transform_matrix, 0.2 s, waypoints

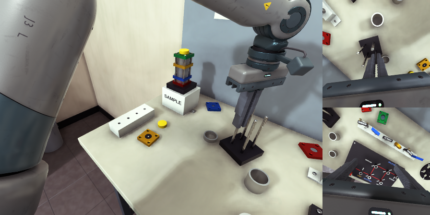R 365 -374 240, 0 0 -100, 0 -100 0, 128. L 536 -39 108, 0 0 -100, -65 76 0, 7. Base. Head 23 35. Camera 135 33 397, 76 32 -57, 39 -92 0
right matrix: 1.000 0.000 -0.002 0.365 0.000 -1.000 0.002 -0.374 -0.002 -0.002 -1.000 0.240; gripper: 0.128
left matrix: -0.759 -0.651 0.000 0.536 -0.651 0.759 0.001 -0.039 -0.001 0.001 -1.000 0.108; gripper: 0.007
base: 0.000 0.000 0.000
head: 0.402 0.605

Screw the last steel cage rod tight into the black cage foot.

right matrix: 1.000 0.000 -0.002 0.365 0.000 -1.000 0.001 -0.374 -0.002 -0.001 -1.000 0.239
left matrix: -0.998 -0.062 0.001 0.537 -0.062 0.998 -0.007 -0.039 0.000 -0.007 -1.000 0.105; gripper: 0.000
